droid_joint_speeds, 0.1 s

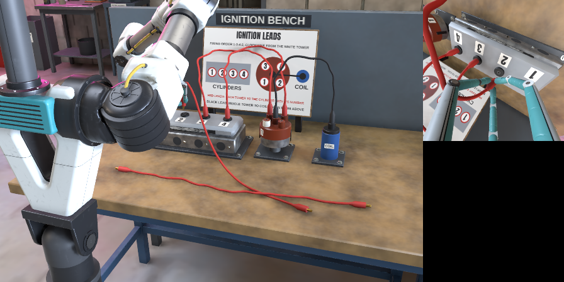R joints 118 0 -127 89 88 -70 4, 704 26 155, 46 -28 -84, 18 96 -23, 13, tips 0 -14 198, 9 4 197, -13 7 198. Torso joints 366. Base. Camera -615 -610 699, 84 34 -43, 36 -93 -4

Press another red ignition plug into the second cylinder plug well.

[0.00, 0.00, 0.00, 0.00, 0.00, 0.00, 0.00, 1.00, 0.000, 0.000, 0.000, 0.000, 0.000, 0.000, 0.000, 0.000, 0.000, 0.000, 0.000, 0.000, 0.00]
